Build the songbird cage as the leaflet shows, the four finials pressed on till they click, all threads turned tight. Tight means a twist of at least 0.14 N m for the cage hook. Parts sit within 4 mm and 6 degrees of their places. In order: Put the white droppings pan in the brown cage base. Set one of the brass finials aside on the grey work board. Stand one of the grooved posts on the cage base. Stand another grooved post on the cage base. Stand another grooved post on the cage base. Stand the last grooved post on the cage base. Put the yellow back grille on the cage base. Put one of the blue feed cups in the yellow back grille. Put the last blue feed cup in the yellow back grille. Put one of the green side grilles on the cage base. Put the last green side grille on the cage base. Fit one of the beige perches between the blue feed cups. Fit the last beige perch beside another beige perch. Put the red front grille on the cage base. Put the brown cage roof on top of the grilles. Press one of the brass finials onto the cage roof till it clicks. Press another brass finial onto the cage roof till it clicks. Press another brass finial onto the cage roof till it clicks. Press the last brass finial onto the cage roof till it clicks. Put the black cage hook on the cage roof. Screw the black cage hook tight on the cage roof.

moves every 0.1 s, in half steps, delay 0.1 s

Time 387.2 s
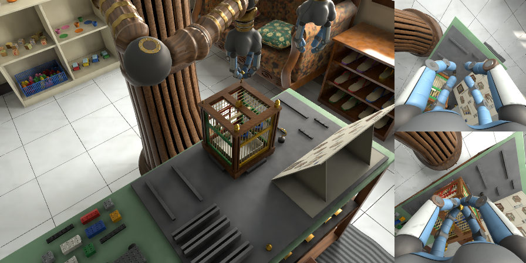C547 R531666474501600500577500436008t500488677i513500677m499515677r486501677e464593393 L596657499500600499586500551036t500528679i528500679m500472679r472501678e614594601

R494516501
R498520502
R498524502
R496526501
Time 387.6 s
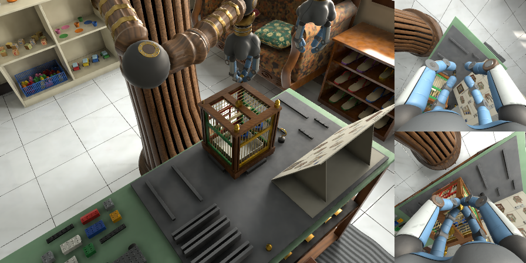C547 R530670474502600500577499436008t500488677i513500677m499515677r486501677e463596394 L596657499500600499586500551036t500528679i528500679m500472679r472501678e614594601

R496526499t500532474i454500457m501453458r545499459e498506502
R496530499
hold
hold
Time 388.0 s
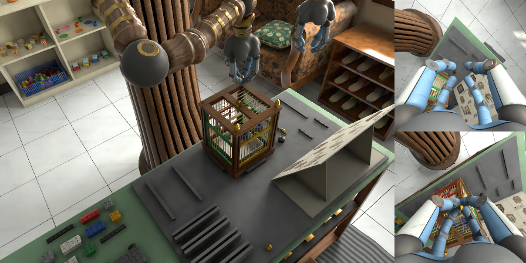C547 R530671474503600500577498436007t500488676i513499677m499515677r486501676e463596394 L595657499500600499586500551036t500528679i528500679m500472679r472501678e614594601

R496522499
R494512499
R494502499
R496494499
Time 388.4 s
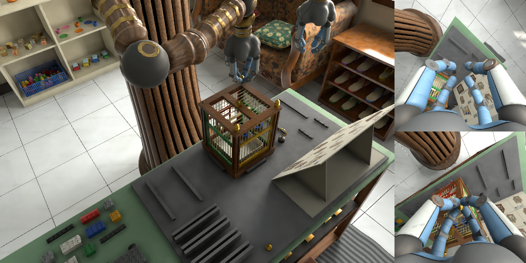C547 R530671474502600500577498436007t500488677i513499677m499515677r486501677e463596394 L596657499500600499586500551036t500528679i528500679m500472679r472501678e614594601

R496492501
hold
hold
hold
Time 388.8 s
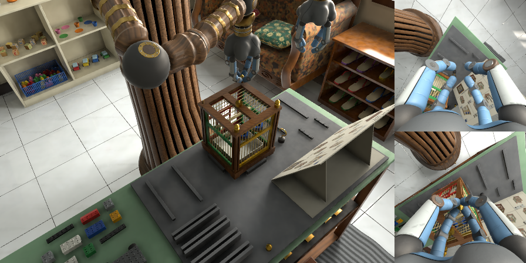C547 R530670474502600500577499436007t500488677i513499677m499515677r486501677e463596394 L596657499500600499586500551036t500528679i528500679m500472679r472501678e614594601

hold
hold
R496502499t500518488i473501481m500473482r526500482
R496504501t500499500i499500500m500499500r501500500
Ri501500500m500501500r499500500
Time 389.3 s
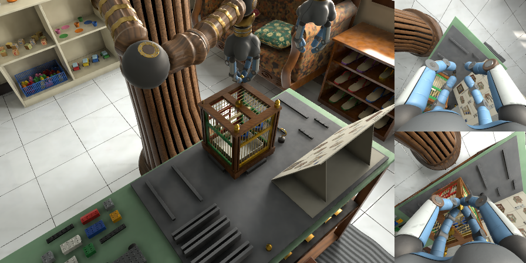C547 R530670474502600500577499436008t500487677i513499677m499515677r485500677e463596394 L596657499500600499586500551036t500528679i528500679m500472679r472501678e614594601

Rt500499500i501500500m500501500r499500500
R498496500t500499499i501500499m500501499r499500499
R498490500t500498499i501500499m500501499r499500499
R498484502t500493500i508501500m500506500r493500500
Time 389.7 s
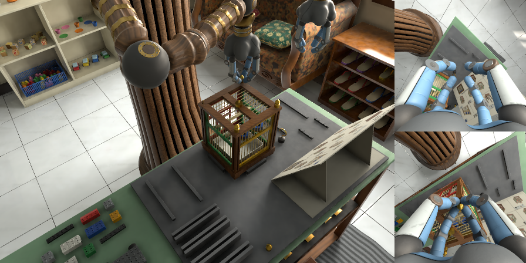C547 R530670474502600500577499436014t500484677i516498678m499518678r482500678e463596394 L596657499500600499586500551036t500528679i528500679m500472679r472501678e614594601

R496478501t500491501i510501500m501508500r491500500
R496474501t500494502i509502501m501507501r492500501
R496476499t500497501i504501501m501503501r497500501e503484495
R496482499i500500501m500500501r500500501
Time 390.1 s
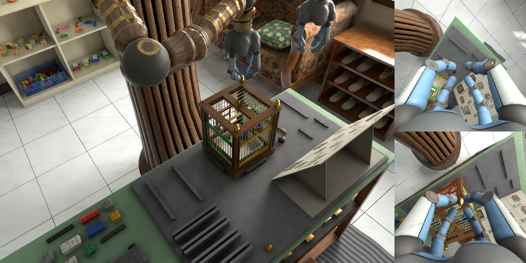C547 R530665474502600500577498436030t500476678i525500678m500526678r474500678e463594393 L596657499500600499586500551036t500528679i528500679m500472679r472501678e614594601

R498488502
R498492502
hold
hold
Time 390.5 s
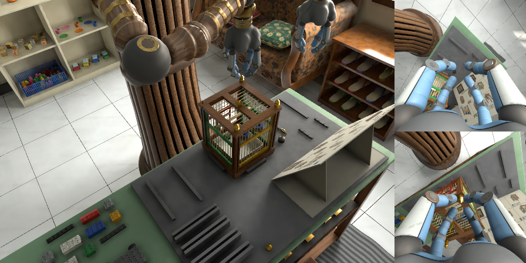C547 R530663474502600500577499436030t500476678i525500679m500525679r475500678e464592393 L596657499500600499586500551036t500528679i528500679m500472679r472501678e614594601

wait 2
R500496492t500502500i498500500m500497500r502500500
R500492482t500503499i495500498m500495498r504500498
R503484464t500512494i481500490m500481490r518500491
R508476444t500501500i498500499m500497499r502500499
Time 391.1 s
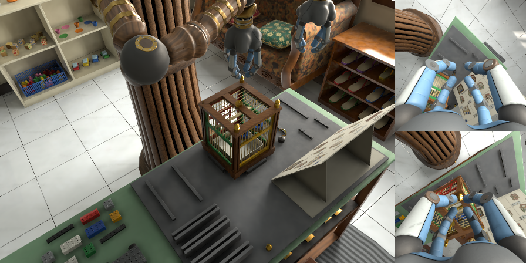C547 R531662472502600500577499436026t500477678i523500678m500523679r476500678e463591392 L596657499500600499586500551036t500528679i528500679m500472679r472501678e614594601

R509470426t500508496i489500494m500488494r512500494e463466474
R512466411498500498500t500494503i509500505m500509505r492500505
R510468402496500497500t500502499i498500499m500498499r502500499
R507476399496500497500t500494504i509500505m500509505r492500505
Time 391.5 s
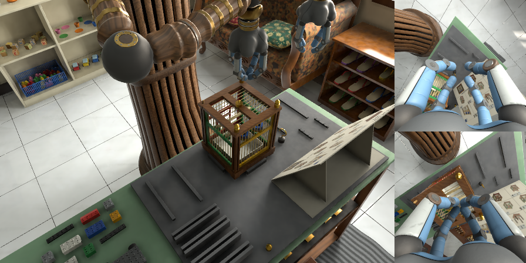C547 R534655453503600499577498437013t500482676i516500675m500515675r484500675e451584385 L596657499500600499586500550036t500528679i528500679m500472679r472501678e614594601

R503488398495500495500m500506503e445476478
R497500397495502495500e444480482
R495510397493502494500e446492487
R495520397493500494500e447498489
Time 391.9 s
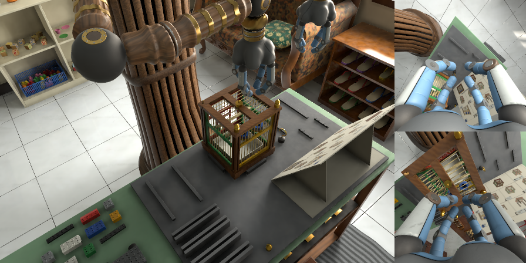C547 R535653433505600497577494436023t500478679i521500678m500521678r479500678e441580382 L596657499500600499586500551036t500528679i528500679m500472679r472501678e614594601

R494530401495500495500e451502492
R496538403497500495500
R499550408496500497500
R500556412
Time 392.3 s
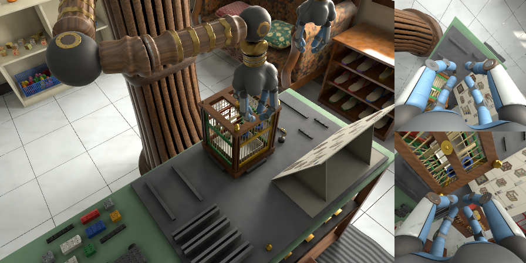C547 R534660410508599494577490437024t500478679i522500679m500522679r478500679e430581380 L596657499500600499586500551036t500528679i528500679m500472679r472501678e614594601

R501560415e489522504
R502564413e495522505
R501564415e501524506
R501562415e507524508
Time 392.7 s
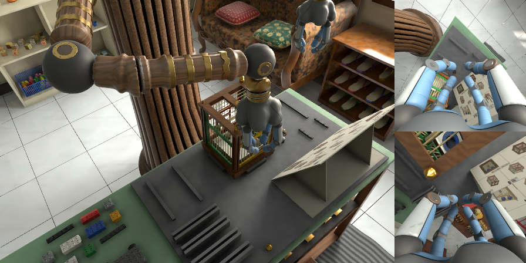C547 R535673390509599493577489437024t500478679i522500679m500522679r478500679e427586381 L596657499500600499586500551036t500528679i528500679m500472679r472501678e614594602

R503562415e508528510
R503562415e516530512
R503564415e526528512
R503564415e530528514
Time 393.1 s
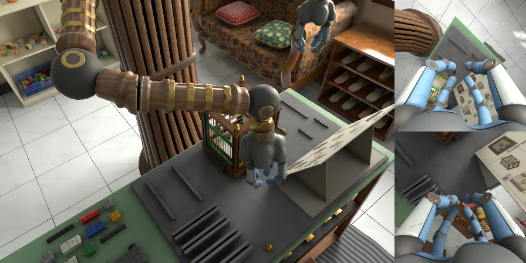C547 R536690368508599494577489436024t500478679i522500679m500522679r478500679e430593383 L596657499500600499586500551036t500528679i528500679m500472679r472501678e614594602

R503560417e536530516
R502558421e541530519
R504550433496500497500e543524517
R503538447
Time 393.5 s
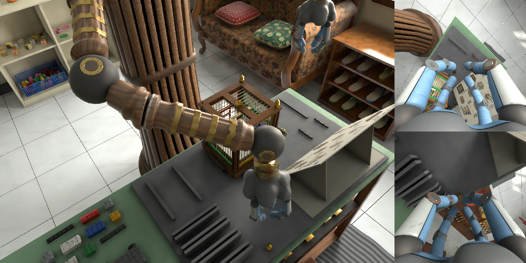C547 R537702352509599494577489437024t500478679i522500679m500522679r478500679e436598386 L596657499500600499586500551036t500528679i528500679m500472679r472501678e614594602

R501526465
R500514480
hold
R498500500
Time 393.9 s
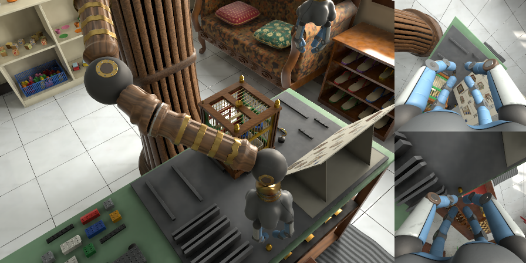C547 R537709342509599493577488437024t500478679i522500679m500522679r478500679e441601388 L596657499500600500586500551036t500528679i528500679m500472679r472501678e613594602

hold
hold
R500506502
R500516502
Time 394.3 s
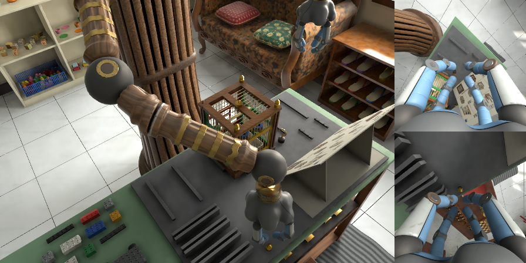C547 R538709342509599492576488437024t500478679i522500679m500522679r478500679e442601388 L596657499500600499586500551036t500528679i528500679m500472679r472501678e613594602

R502532500
R503546496
R503560496
R505568497
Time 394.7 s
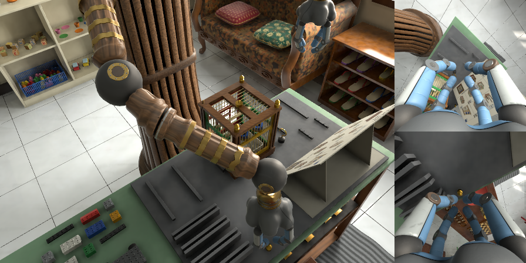C547 R539718342509599493576488437024t500478679i522500679m500522679r478500679e446605391 L596657499500600499586500551036t500528679i528500679m500472679r472501678e613594602

R505562497e558528537
R502550498e557524532
R500536498e545518530
R498524500
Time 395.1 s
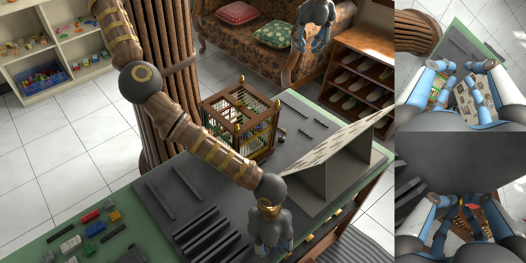C547 R540731341509599493577488437024t500478679i522500679m500522679r478500679e456611398 L596657499500600500586500551036t500528679i528500679m500472679r472501678e614594602

R498510500
hold
R497500504
R495498503
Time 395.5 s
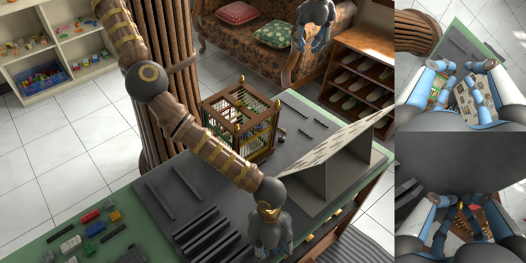C547 R540734340510599492576488437024t500478679i522500679m500522679r478500679e459613401 L596657499500600499586500550036t500528679i528500679m500472679r472501678e614594602

hold
hold
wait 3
R495496503
hold
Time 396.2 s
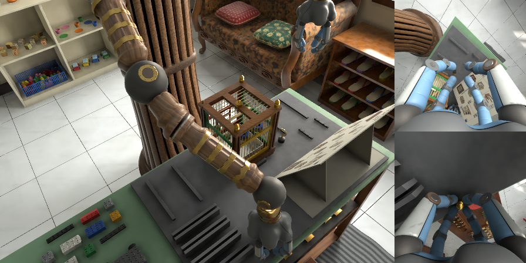C547 R540734341509599492576488437024t500478679i522500679m500522679r478500679e459613400 L596657499500600499586500551036t500528679i528500679m500472679r472501678e614594602

hold
hold
Rt500505500i496500500m500495500r504500500
hold
Rt500506500i495500500m500495500r505500500
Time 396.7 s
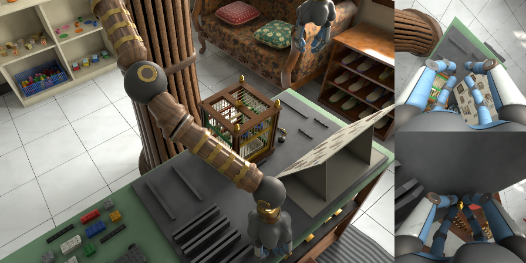C547 R540734341509599492576488437023t500479679i522500679m500521679r479500679e459613400 L596657499500600499586500551036t500528679i528500679m500472679r472501678e614594602

Rt500506500i495500500m500495500r505500500
Rt500501500i495500500m500499500r505500500
Ri495500500r500499500
Rt500509495i490500494m500487493r511499494
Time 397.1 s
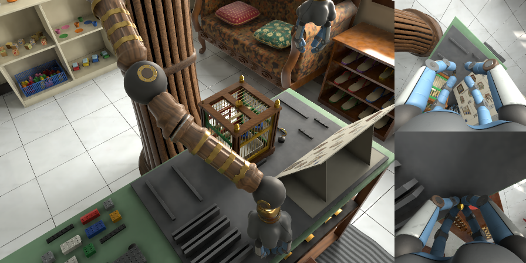C547 R540734341509599492576488437014t500484680i516500679m500518680r483501680e459613400 L596657499500600499586500551036t500528679i528500679m500472679r472501678e614594602

Rt500524485i471500479m500467478r531500478
Rt500530480i463501470m500460470r539500470
Rt500529480i462501469m500460469r540500468
R497496504t500526482i465501472m500462471r537499471
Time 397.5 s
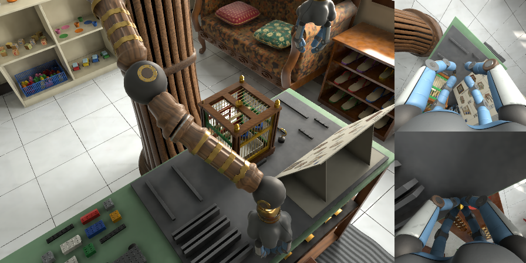C547 R540734341509599492576488437009t500487678i514499678m500515678r485501678e459613400 L596657499500600499586500551036t500528679i528500679m500472679r472501678e614594602

R497492504
R495484505
R490474510
R482462519
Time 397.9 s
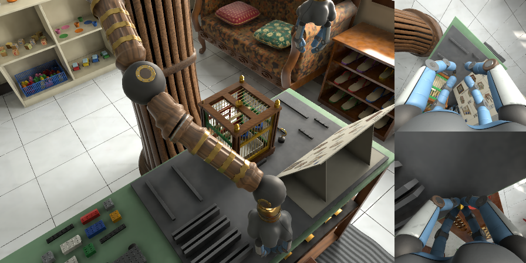C547 R540732341509599492576488437008t500487678i513499678m500515678r485501678e457613399 L596657499500600499586500551036t500528679i528500679m500472679r472501678e614594602

R473450531
R466444546502500500500t500527481i463501470m499460469r539499469e428474465
R457442558t500531477i459501464m499456463r543499463e425472468
R454438564t500535472i453501456m499451455r548499455e424472472
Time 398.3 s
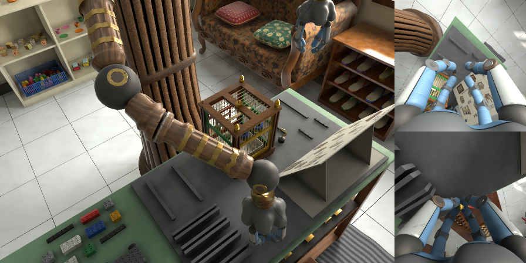C547 R535723348509599492576487437008t500487678i513499678m500515678r485501678e441608391 L596657499500600499586500551036t500528679i528500679m500472679r472501678e614594602

R451436567
R451436569504500503500i454501457
R451436569t500534473r548499455
R450438571e443472488
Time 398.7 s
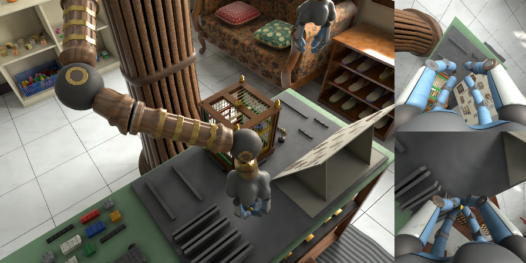C547 R524707364509599492576488437008t500488678i513499677m500515678r486501678e418601385 L596657499500600499586500551036t500528679i528500679m500472679r472501678e613594602

R449438569e445468489
R451436569e448474493
R450438571504500503500e454474495
R450438571e460474496
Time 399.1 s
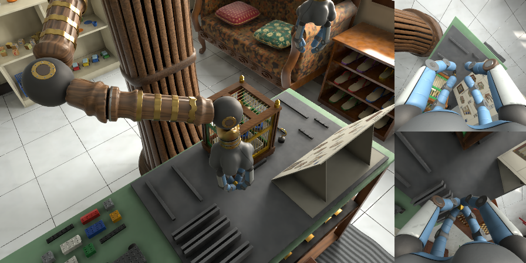C547 R515695378509599492576488436007t500488678i513499677m500515678r486501678e408596384 L596657499500600499586500551036t500528679i528500679m500472679r472501678e613594602

R454440572e464474497
R459444577504500503500
R462450582
R469454588505500505500
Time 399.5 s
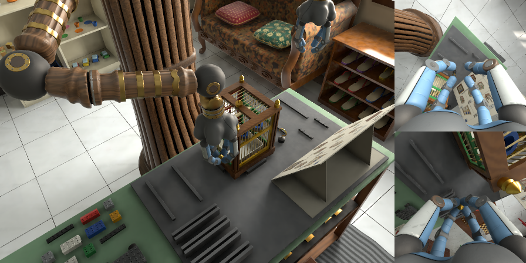C547 R505682394508599493576489436007t500488678i513499677m500515678r486501678e398590383 L596657499500600499586500551036t500528679i528500679m500472679r472501678e614594602

R475460593e509490496
R478464596505498505500e518490493
R480466598
R480466598505500505500
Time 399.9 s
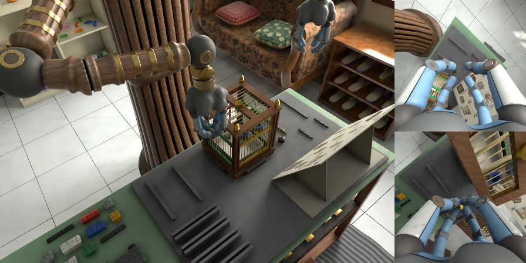C547 R499673414506600495577492436007t500488678i513499677m500515678r486501678e398588383 L596657499500600500586500551036t500528679i528500679m500472679r472501678e614594601

R482466598505500505500
R484470595505500505500e548506496
R488478585505500505500
R492486568503500505500t500534474i454502457r549499454
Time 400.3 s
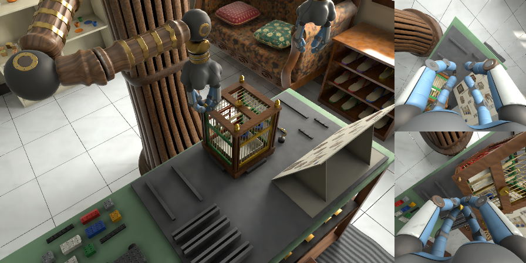C547 R495666436503600498577496436007t500488678i513499677m500515678r486501678e405590382 L596657499500600500586500551036t500528679i528500679m500472679r472501678e614594601

R494494550503500505500
R493500531
R495504515
R497504505
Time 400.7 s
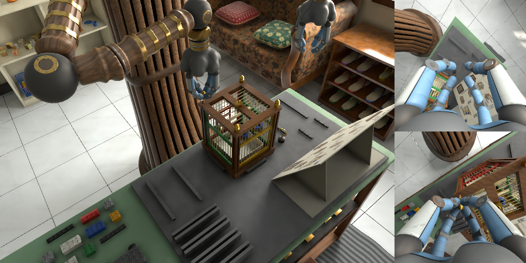C547 R494664447500600499577500436007t500488678i513500677m500515678r486501678e413593383 L596657499500600500586500551036t500528679i528500679m500472679r472501678e614594601

R498502502
hold
hold
hold
hold
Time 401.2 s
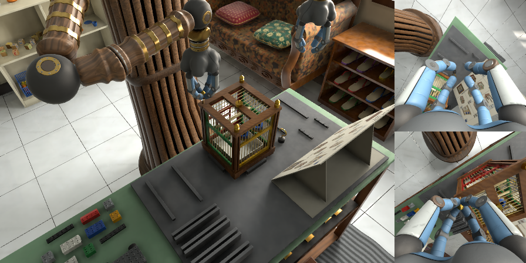C547 R494665448500600500577500436007t500488678i513500677m500515678r486501678e413594383 L596657499500600499586500551036t500528679i528500679m500472679r472501678e614594601

R496500499
hold
hold
R498500500
hold
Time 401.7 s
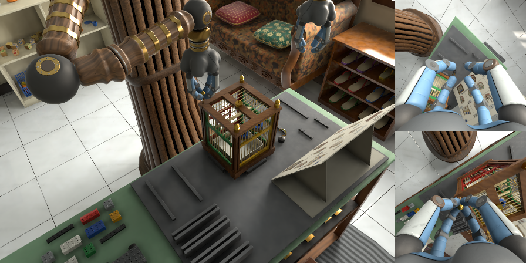C547 R494665448500600500577500436007t500488678i513500677m500515678r486501678e413594383 L596657499500600499586500551036t500528679i528500679m500472679r472501678e614594601

hold
R496502501
R494506501502500498500
R494510501t499533474i454503456m498451455r549499453
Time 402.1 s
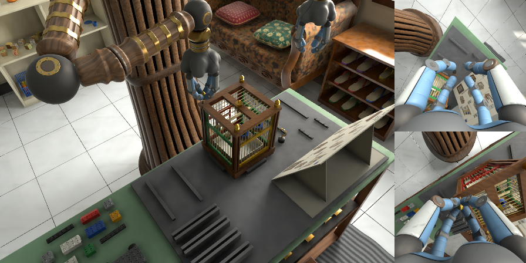C547 R494666448500600500577500436007t500488678i513500677m500515678r486501678e412594383 L596657499500600499586500551036t500528679i528500679m500472679r472501678e614594601

R496512501
R496516501
R498520500
R498522500
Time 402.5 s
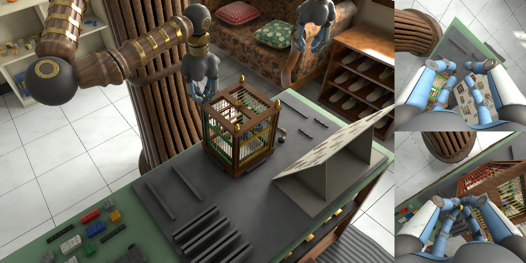C547 R494669448500600501577500436007t500488678i513500677m500515678r486501678e411596384 L596657499500600499586500551036t500528679i528500679m500472679r472501678e614594601

R496524501
R496526501t500535472i454500457m500451455r548499456
R496530499
hold
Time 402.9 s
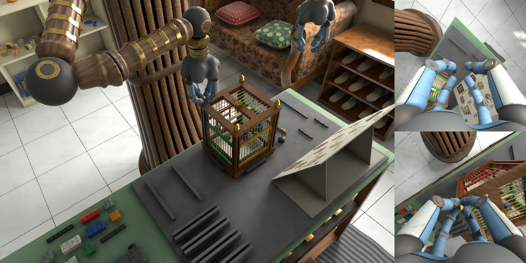C547 R494670448501600500577500436007t500488677i513499677m500515678r486501677e411597384 L596657499500600499586500551036t500528679i528500679m500472679r472501678e614594601

hold
R496520499
R496512499e500498498
R496502501
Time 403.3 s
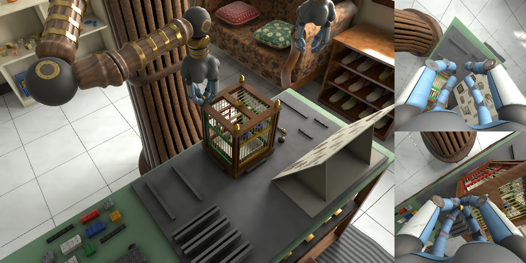C547 R494670448501600501577500436007t500488677i513499677m500515678r486501677e411597384 L596657499500600499586500551036t500528679i528500679m500472679r472501678e614594601

R496494501
R497492504
hold
hold
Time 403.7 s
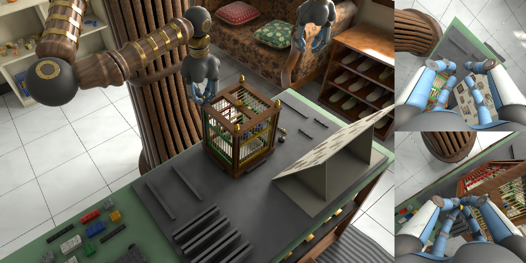C547 R494670448500600501577500436007t500488677i513499677m500515678r486501678e411596384 L596657499500600500586500551036t500528679i528500679m500472679r472501678e614594601

R496498501
Rt500527480i463501470m500460469r539499469 L496500499t500502500i502500500m500498500r498499501
R496502499t500510495i486500492m500485492r515500492 L495506495
R498504500t500499500i501500500m500500501r499500500 L492514488500502500500t500501500
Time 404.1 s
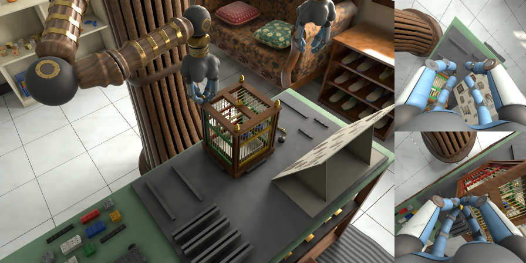C547 R494670448500600501577500436008t500488678i513499677m500515678r486501678e411596384 L596657499500600499586500551038t500529679i528500679m500472679r472500679e614594601

Rm500501500 L489526475500506500500r499500500
Rt500499499i501500499m500501499r499500499 L485538462500510500500
Rt500499499i501500499m500502499r499500499 L480552451500512500500
Rt500495499i505500499m500505499r495500499 L477562442500514498500
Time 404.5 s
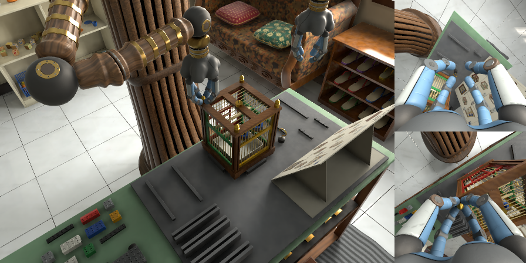C547 R494670448500600501577500436013t500485678i516499678m500518679r483501678e411596384 L593665492500600500589500546040t500530679i530500679m500470679r470500679e615597595

R496494501t500491500i509501500m500508500r491500500 L474568437500516498500
R496484501t500491501i508501501r492500501 L475568435498516500500
R496474497t500495501i505501501m500504501r496499501 L475568435498516500500
R497466493 L475570435498516500500
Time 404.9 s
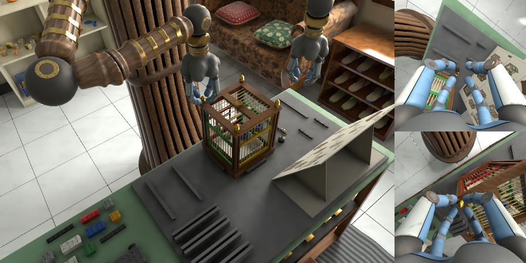C547 R494667447500600501577500436030t500475679i524500678m500525678r475500678e411595383 L588682476500600501594500533040t500530679i530500679m500470679r470500679e616606576

R495458483i500500501 L475570435498514498500
R488456471 L475568434498514498500
R477464452 L475568435498516500500
R468476438e431462498 L476566440498514500500
